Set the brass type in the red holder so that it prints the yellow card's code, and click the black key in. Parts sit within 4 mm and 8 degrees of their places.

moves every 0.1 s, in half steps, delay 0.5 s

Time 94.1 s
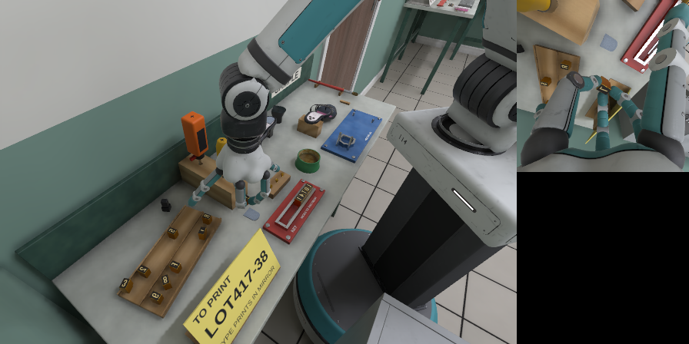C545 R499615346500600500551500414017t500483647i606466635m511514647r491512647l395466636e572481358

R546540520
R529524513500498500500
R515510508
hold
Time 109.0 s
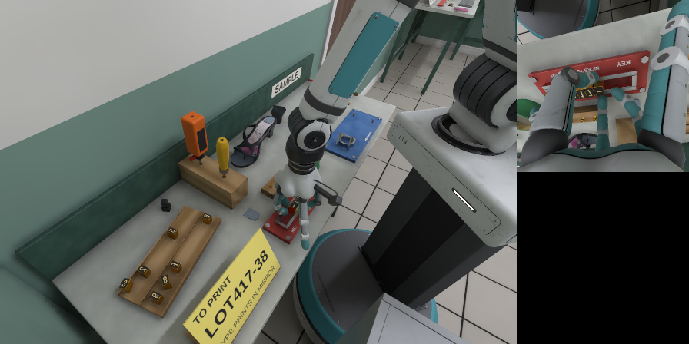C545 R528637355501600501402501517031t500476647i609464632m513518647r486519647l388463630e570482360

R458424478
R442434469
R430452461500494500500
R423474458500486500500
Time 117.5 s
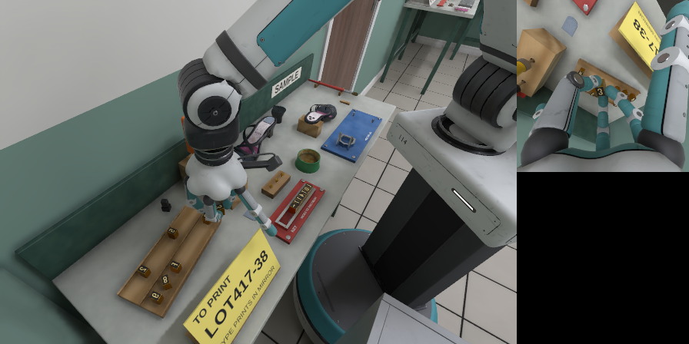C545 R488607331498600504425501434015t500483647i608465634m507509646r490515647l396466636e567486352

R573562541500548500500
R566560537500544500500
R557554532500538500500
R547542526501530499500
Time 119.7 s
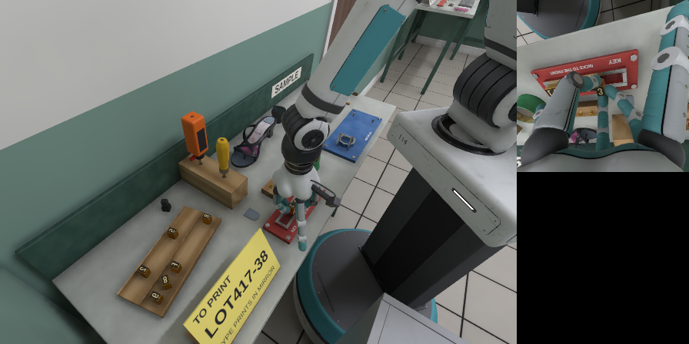C545 R526634353503600504402502519014t500483647i608465634m507509647r490515647l396466636e572481359

R503508503
hold
R503500503
hold
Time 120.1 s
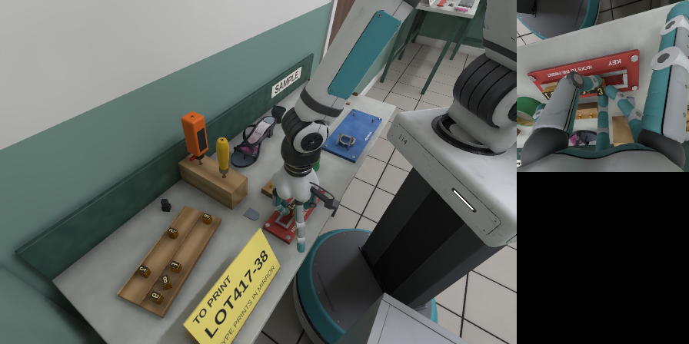C545 R526636353503600504402502520014t500483647i608465634m507509647r490515647l396466636e570482359

R501500501
hold
hold
Rt500501499r501498499
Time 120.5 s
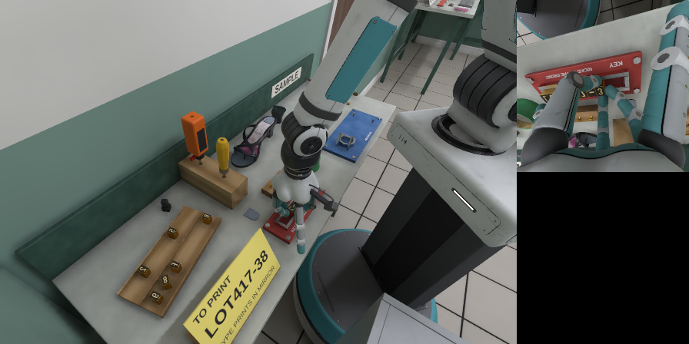C545 R526637353503600504402502519014t500483647i608465634m507509647r490515647l396466636e569483358

Rt500501500m500500501r501500500
Rt500499500m500501500r500501500
Rm501501500r499501500
Rt500499499m501501499r499502500
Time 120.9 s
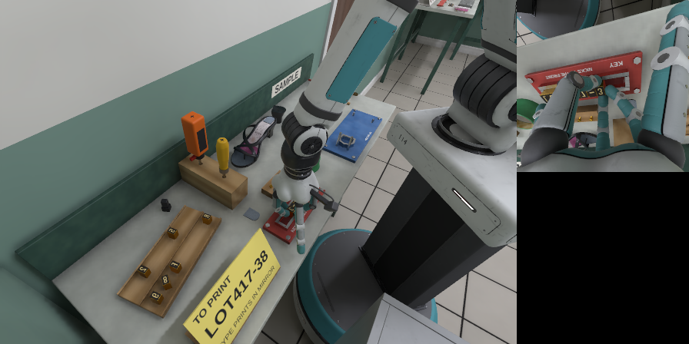C545 R526638353503600504402502519014t500483647i608465634m507509647r490514647l396466636e569483358

Rt500499500m501502500
Rt500495500m503505500r496505500
Ri502499498m505508500r495506500l496499497
Rt500497500i504499497l494498495
Rt500500499i504499496r498501500l494498495
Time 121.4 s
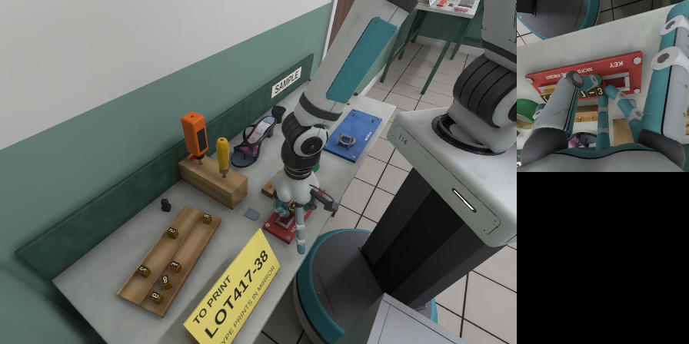C545 R526638353503600504402502519016t500482647i608465634m507509647r490515647l396466636e569483358

R501496501t500501500m503504501r501498500l495498496
R501492501t500501500m502503501
R500478503500498500500i502499498
R497458500500496500500i501499499m499500500
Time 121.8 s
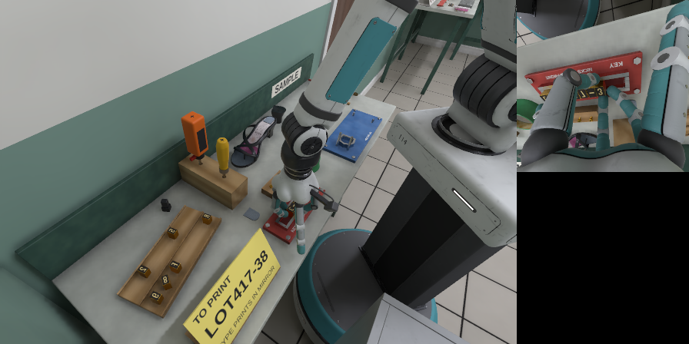C545 R526638353503600504402502519025t500478647i608465633m510513647r488518646l395466635e568483358

R491438495500488500500m500499500
R479424487500476500500
R465422476500462500500
R450432469499448499500
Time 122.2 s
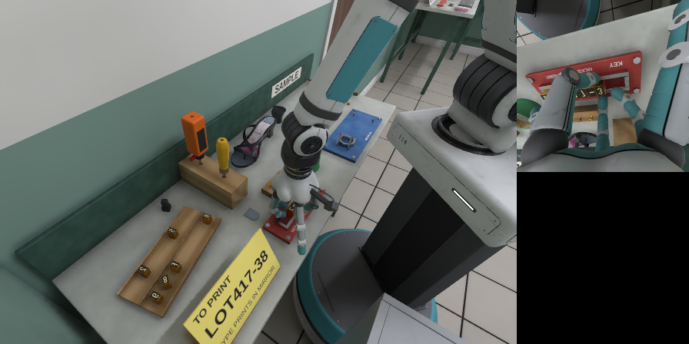C545 R526637353503600504402502519029t500478647i612464630m513518647r486519647l388464630e569483358

R441452464499436499500
R435474458500428500500
R434488457500426500500
R434496457500426500500
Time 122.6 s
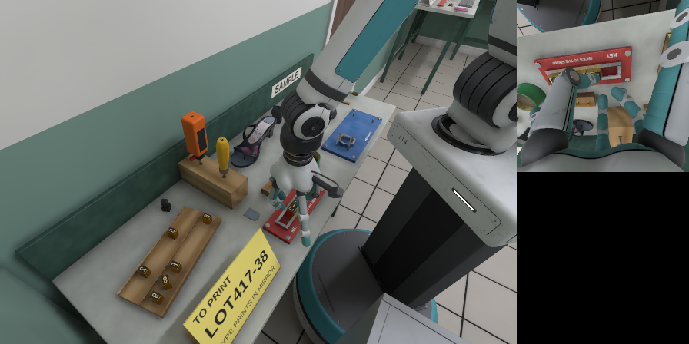C545 R524624351502600504400502509028t500478647i613463629m513518647r487518646l388463629e579477359

R431498457499426501500
R434500457499424501500
R434500457499424501500
R433498458500426500500
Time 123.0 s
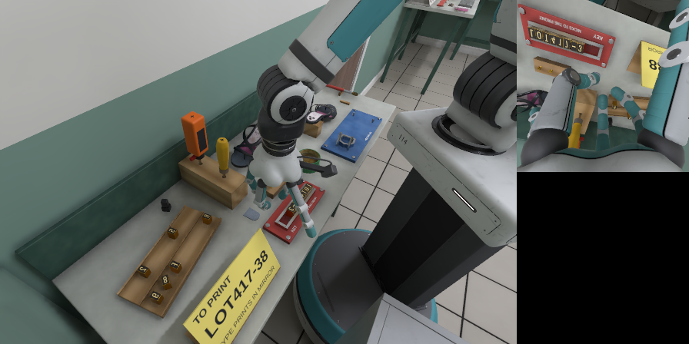C545 R511613343500600504407502462028t500478647i613463629m513518647r487518646l388463629e579477357

R433498458499426501500
R433500458499426501500
R433510458499426501500
R434526457499424501500
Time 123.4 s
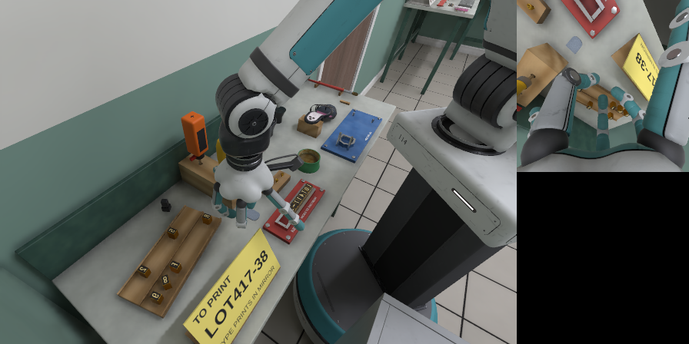C545 R495613333498600504443502418028t500478647i613463629m513518647r487518646l388463629e570483352

R435544458499426501500
R438560461499432501500
R447562469499442501500
R462554477499456501500
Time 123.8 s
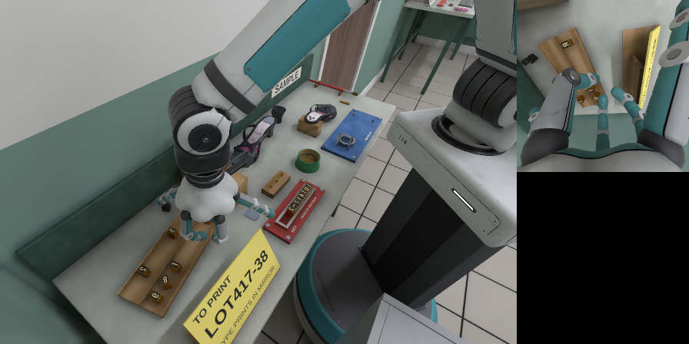C545 R480613323497600502497502400028t500478647i613463629m513518647r487518646l388463629e561491348

R475536486499470501500
R488516495499486501500
R497504500499496501500
R501500501499498501500
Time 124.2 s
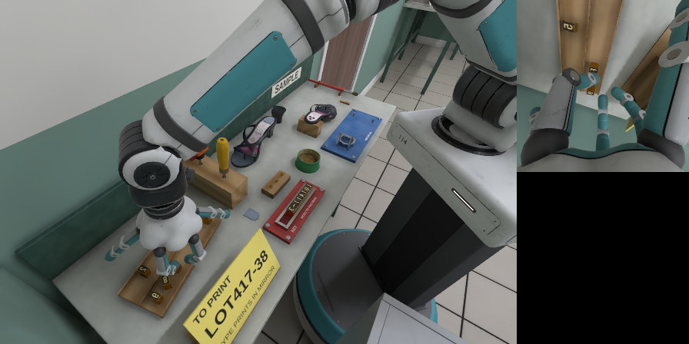C545 R465623313496600500551501414028t500478647i613463629m513518647r487518646l388463629e549506342

hold
R500498503
R500498503500500500500
hold
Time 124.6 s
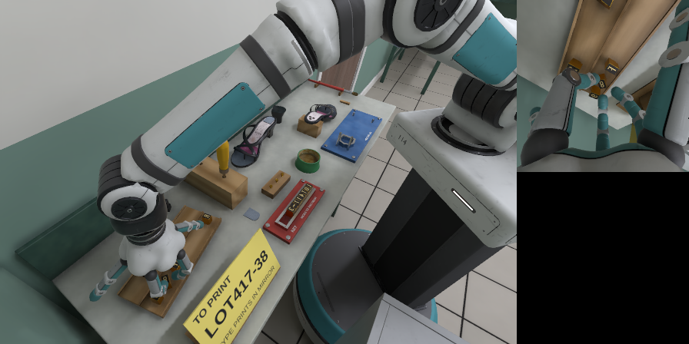C545 R458632309497600498570501429028t500478647i613463629m513517647r487518646l388463629e543516340

hold
R504500501
R504502501
R504508501
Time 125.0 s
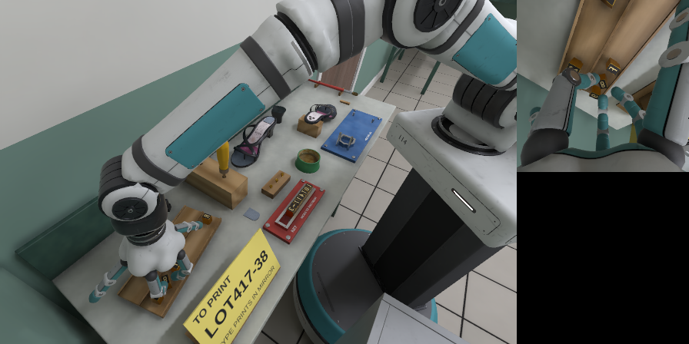C545 R458632308496600498571501430028t500478647i613463629m513517647r487518646l388463629e543516340

R507516501
R504518501
R501516501
R501510501
R503504503
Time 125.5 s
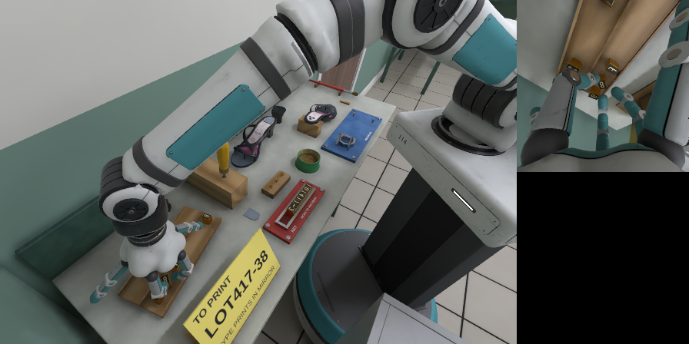C545 R458632308496600498571501430028t500478647i613463629m513517647r487518646l388463629e543517340

hold
hold
R500498503
hold
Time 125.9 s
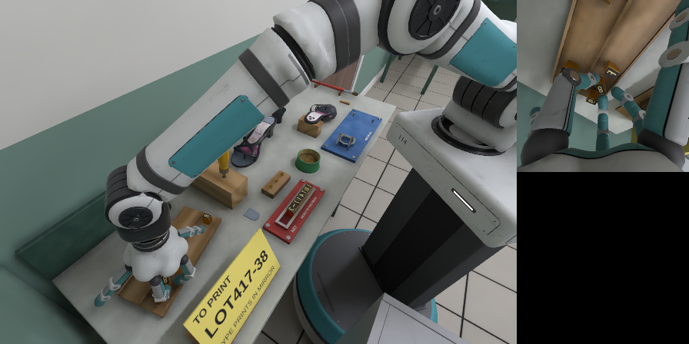C545 R459637308496600498571501430028t500478647i613463629m513517647r487518646l388463629e542518339

hold
R501498501
Rt500504500m497497500r502497500
Rt500505500m497496500r503496500
R500498500t500505500m496496500
Rt500505500m496496500r503496500
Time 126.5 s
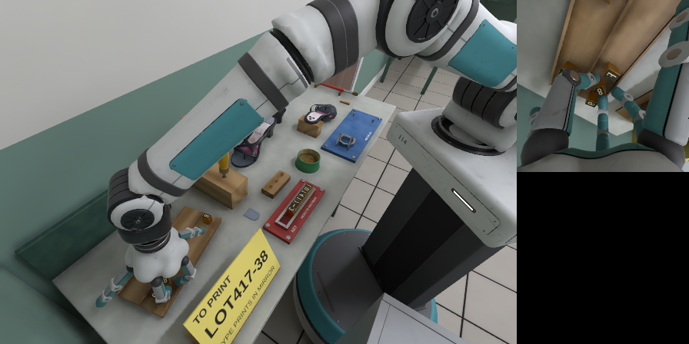C545 R459637308496600498571501430028t500478647i613463629m513517647r487518646l388463629e542519339

Rt500502500m497496500r501498500
Rt500500499m497495500r500500499
Rm497495499r500500499
Rm496495499
Rm496495500
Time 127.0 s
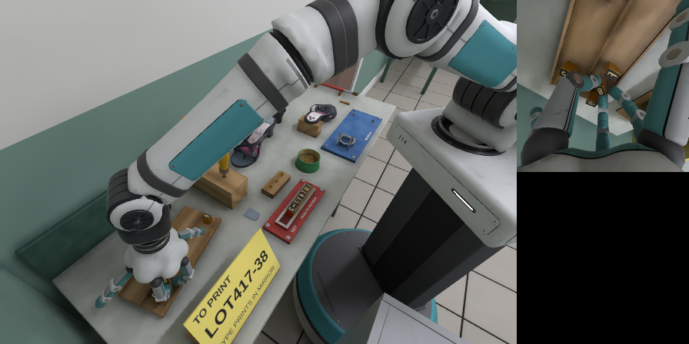C545 R459638308496600498571501430020t500483647i613463629m510514647r489515647l388463629e542519339

Rt500503499i498501502m499499499r501498499l501500501
Ri496502504r501497499l504501503
R500498503t500504499i494502505r502497499l504502504
Rl504502504
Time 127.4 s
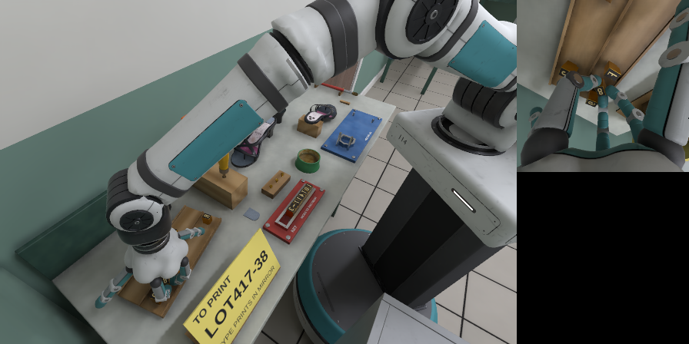C545 R459638308496600498571501430016t500482647i613463629m507509647r489515647l388463629e542519339

Ri496501503m499499499l504502503
Rt500502499i497501502l501500501
Rr501496498
R501496501l502500501
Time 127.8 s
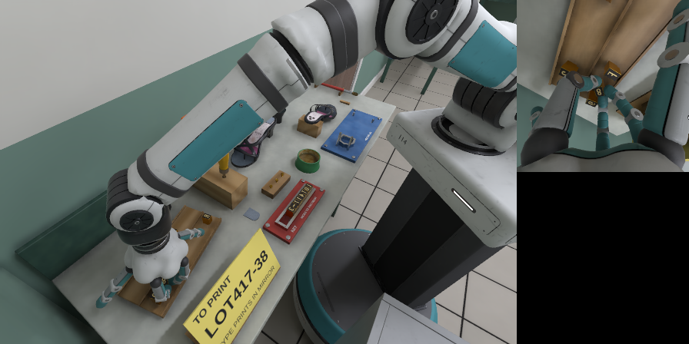C545 R459638308496600498571501430014t500483646i611464631m506508646r489515647l390464632e542519339

R501490501l501500500
R501476501
R504458504500502500500l501500501
R510434509500510500500
R521416516500522500500
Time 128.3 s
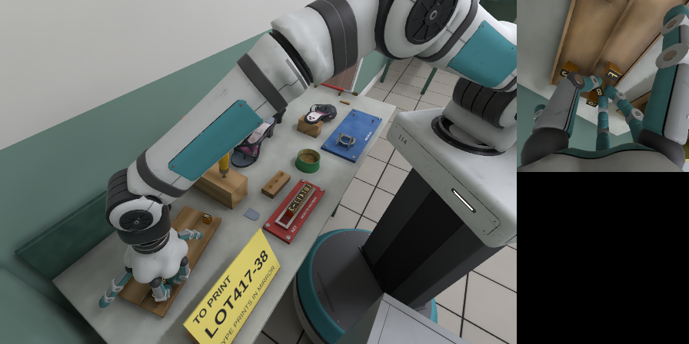C545 R459638308496600498571501430013t500484647i605466636m506508646r490515647l392465634e542519339

R534408522500538500500
R548412530500554500500r502497499l500500499
R557428538500564500500
R563450543501572499500m499500500l500501500
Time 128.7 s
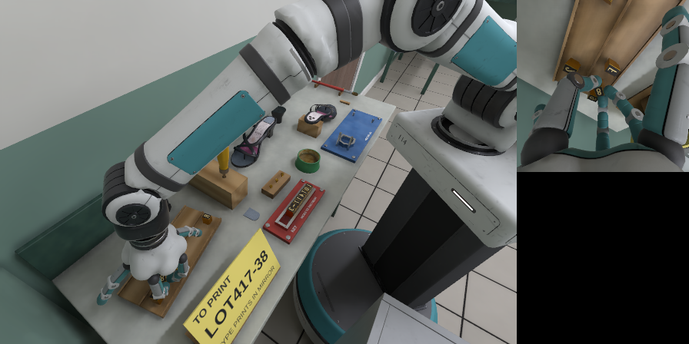C545 R459633308496600498571501429013t500483647i604466636m505507646r489515647l394465634e543516339

R568472544500576497500
R568488544500576497500
R568494544501576499500
R568498544500576500500
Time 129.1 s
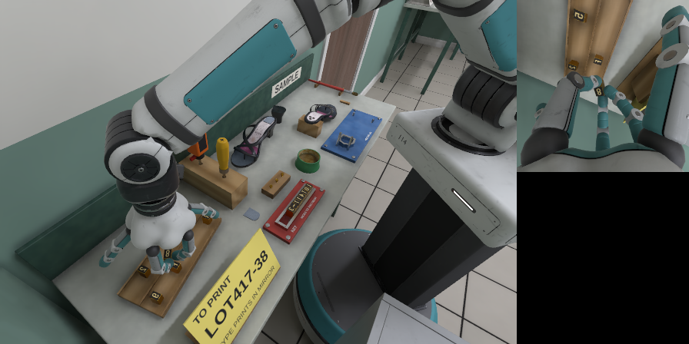C545 R466614312495600499548502412013t500483647i604466636m505507646r489515647l396466636e553501343

R568498544500576500500
R568498544501576499500
R568504544501576499500
R566514543500576500500
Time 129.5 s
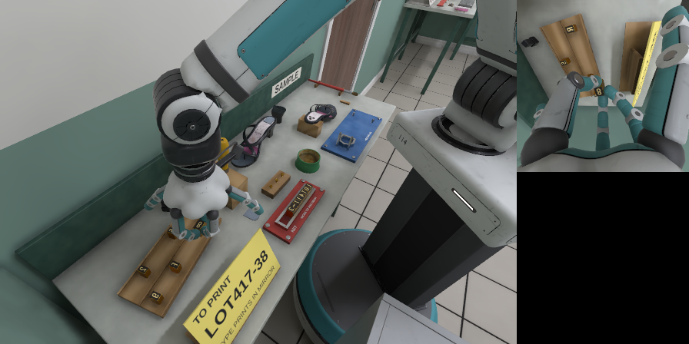C545 R480607322496600501493501400013t500483647i604466636m505508646r489515647l395466636e564488348

R567532542500576500500
R568556544501576499500
R566572543500574497500
R563580540499570499500
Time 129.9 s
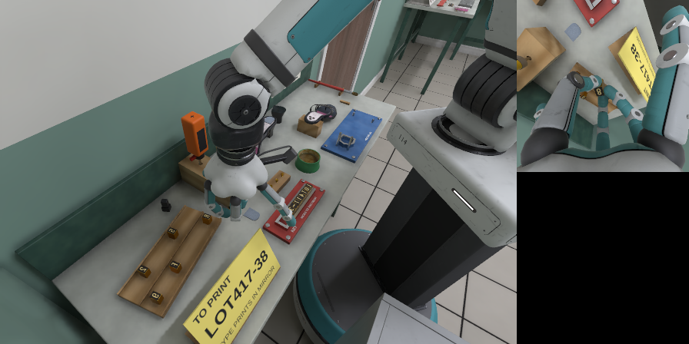C545 R496607331498600504439501421013t500483647i604466636m505508646r489515647l396467636e573481353

R554572535500560500500
R543556527501546501500
R528534520500530500500
R515516511500514500500
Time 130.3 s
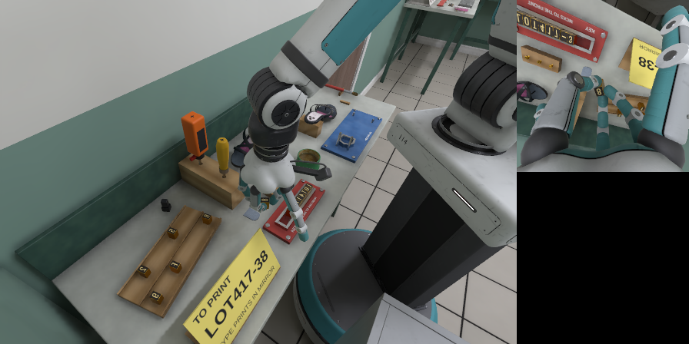C545 R510615341500600505405502469013t500483647i604466636m505508646r489515647l396467636e578478356

R506504505500506500500
hold
R501498501
Rm500499500r502496498
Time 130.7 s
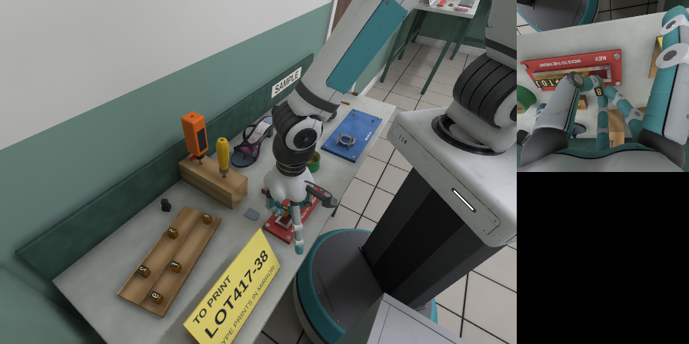C545 R522631348502600504401502514013t500483647i604466636m505508646r489515647l396467636e572481357

hold
hold
hold
hold
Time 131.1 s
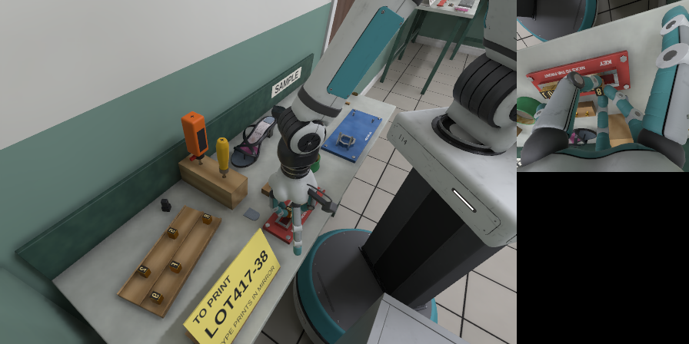C545 R524633349503600504402502522013t500483647i604466636m505508646r489515647l396467636e571482357

hold
hold
R499498501
R499500501500498503500
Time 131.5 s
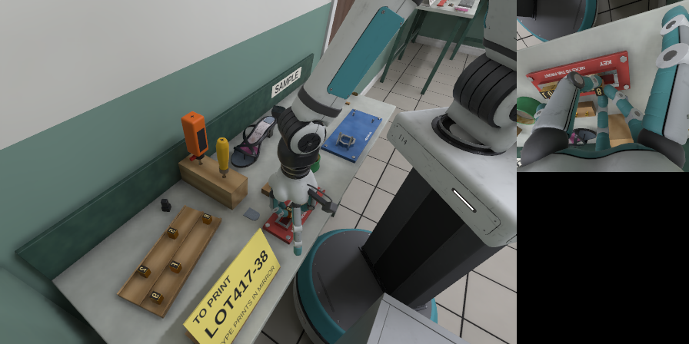C545 R524633349503600504402502521013t500483647i604466636m506507646r490515647l396467636e571482357

R501500501500496503500m499501500
R503500503
R501504501
R501508501
R501510501
R502512504
R502510504
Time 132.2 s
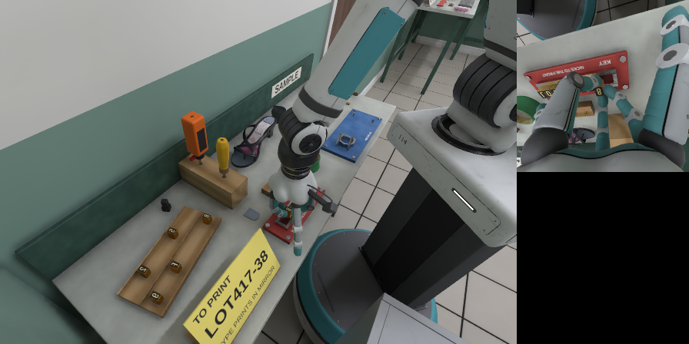C545 R524633349502600504402501520013t500483647i604466636m505508646r490515647l396467636e571482357

R503506503
R503504503
hold
hold
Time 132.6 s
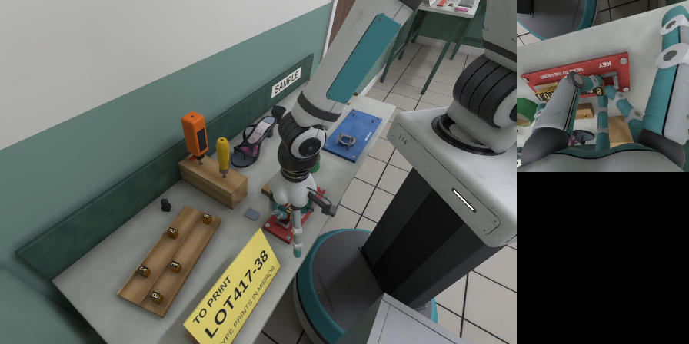C545 R524636349502600504402501520014t500483647i604466636m505508647r490515647l396467636e570483357

hold
Rt500501500r501498499
Rt500500499r500499500
Rt500499500m500501500r500501500
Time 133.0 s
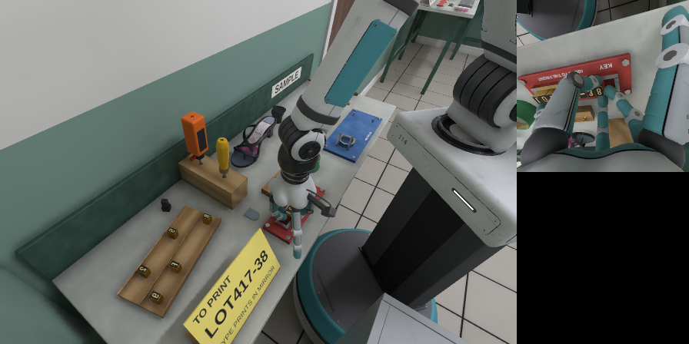C545 R524637349502600504402501520014t500483647i604466636m505508647r490515647l396467636e568484356

Rm501501500r499501500
Rt500499500m501502500r499501500
Rt500499500m501502500r499501500
Rt500495500m503504500r497504500
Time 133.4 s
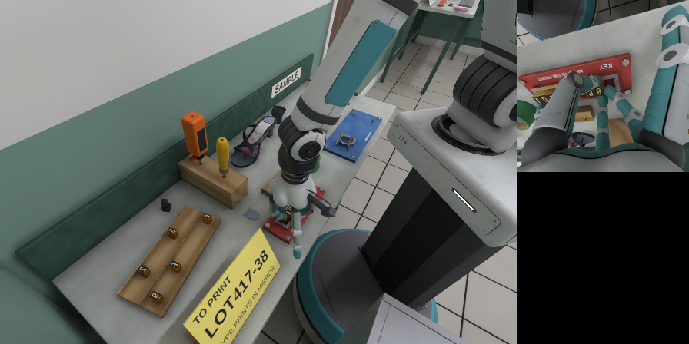C545 R524637349502600504402501520014t500483647i604466636m505508647r490515647l396467636e568484357

Rt500492500i504499497m508509500r495506500l496498497
Rt500494500i506498495m508510501r496505500l494498495
Ri506498495m506508501r498502500l494498495
Ri505498496l495498496
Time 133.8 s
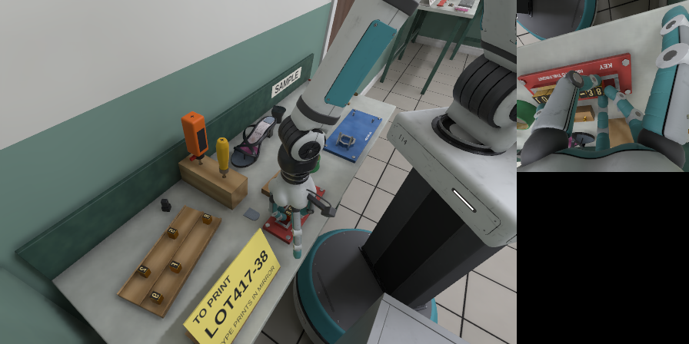C545 R524637349502600504402501520017t500482647i604466636m506509646r489516647l396467636e568484356

Rr501499500
Rm501501500
R501498501i501500499m501501500l499500499
R501492501t500501500
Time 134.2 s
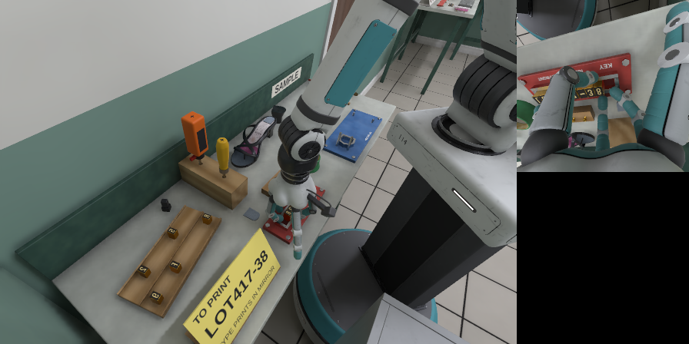C545 R524637349502600504402501520033t500475647i608465633m513518647r485521647l391465633e568484356

R501482501l498499498
R497472500
R490460496499502501500
R477450490499506501500
R462442482501510501500
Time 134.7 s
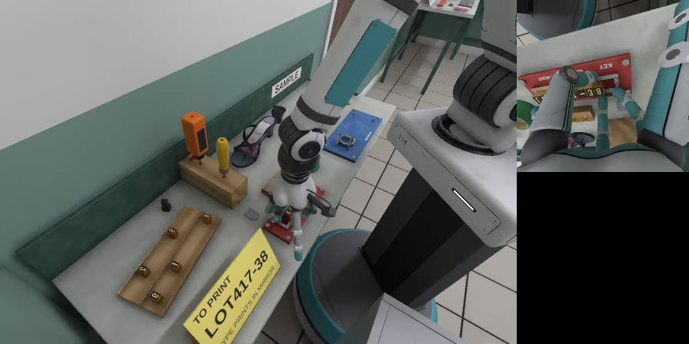C545 R524637349502600504402501520034t500474647i612463629m514520647r485520647l389464631e568484357

R446440476501516501500
R430442473499520501500
R419450473499526501500
R412458475499530501500
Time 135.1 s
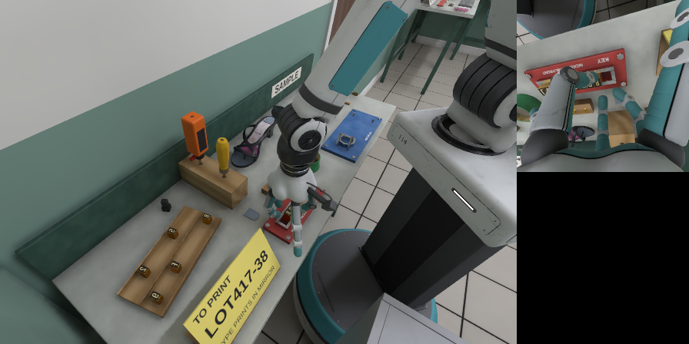C545 R522630349501600503402500521034t500475647i613463629m515520647r485520647l387463629e573481357

R411470482499532504500
R413482492499532504500
R418490499497532503500
R421496504496534504500
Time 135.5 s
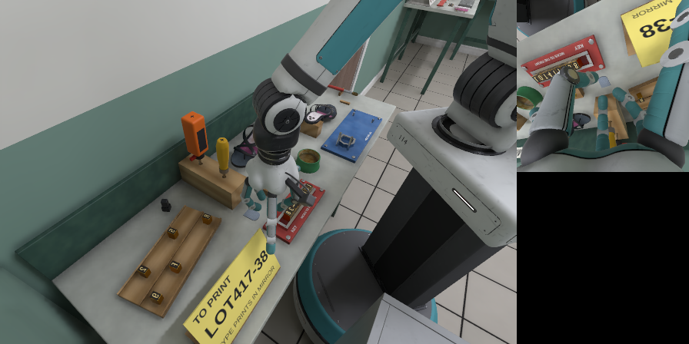C545 R509617343500600503406499534034t500475647i613463629m515520647r485520647l387463629e576479357

R424498507497534506500
R425498508499532504500
R425504508497532503500
R424512510496534504500
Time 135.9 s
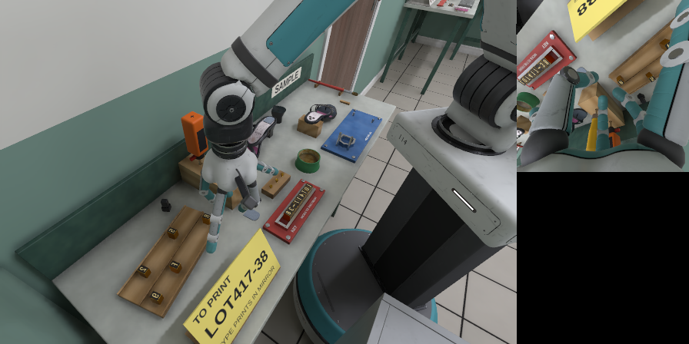C545 R489612339500600503417498556034t500475647i613463629m515520647r485520647l387463629e568484355

R429520514496534504500
R436530521497532503500
R442540529497532503500
R451546537496530504500
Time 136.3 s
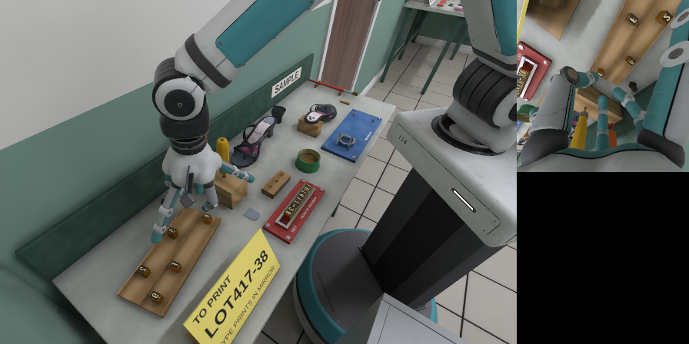C545 R471612340498600502434497575034t500475647i613463629m515520647r485520647l387463629e558492355

R463546539496526504500
R474540538499522504500
R482532532500516503500
R490522526499512501500
